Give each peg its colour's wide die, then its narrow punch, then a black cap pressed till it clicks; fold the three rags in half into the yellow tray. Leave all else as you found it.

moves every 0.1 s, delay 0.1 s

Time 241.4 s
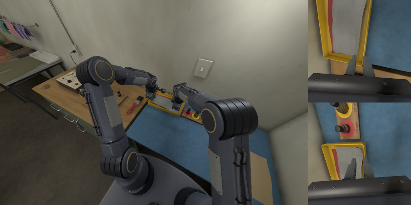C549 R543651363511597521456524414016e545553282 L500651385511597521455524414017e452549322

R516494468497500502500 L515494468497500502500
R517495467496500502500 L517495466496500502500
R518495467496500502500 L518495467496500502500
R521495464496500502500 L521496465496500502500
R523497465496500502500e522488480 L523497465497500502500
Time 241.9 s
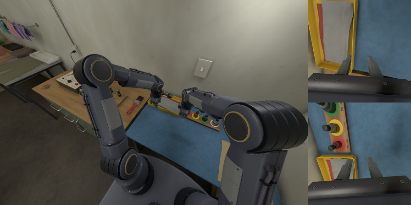C549 R551648347508598516455518412040e554545272 L508648369507598516455517412040e455545318

R525498465497500502500e523490481 L525498465497500502500
R528499465497500501500e521490480 L527498465497500501500e511500502
R529499465497500501500 L529499465497500501500
R531500465 L531500465497500501500
R533500464498500501500 L533500464
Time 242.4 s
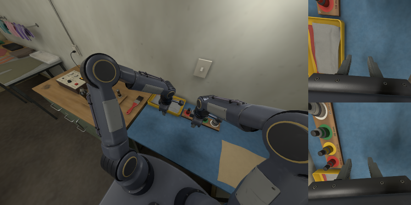C549 R566647329505599511455512412040e565540260 L522648351505599511455512412040e462545318

R534500464497500501500 L534500464498500501500
R534500464497500501500 L535500464498500501500
R535500464498500501500 L536501464497500501500
R537500465498501501500 L537500464497500501500
R537500466497500501500 L537500465
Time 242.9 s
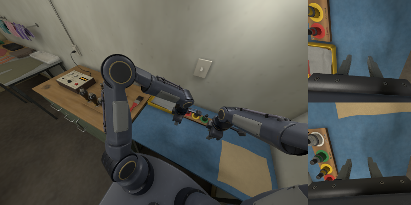C549 R584648311503600507454508411040e575537247 L541648333503600506454507411040e476546319

R537501466497500501500 L538501466498500501500
R538501466497500501500 L538501467497500501500
R539501468 L539501468
R539501470498500501500 L538501470498500500500
R538501470 L538502470
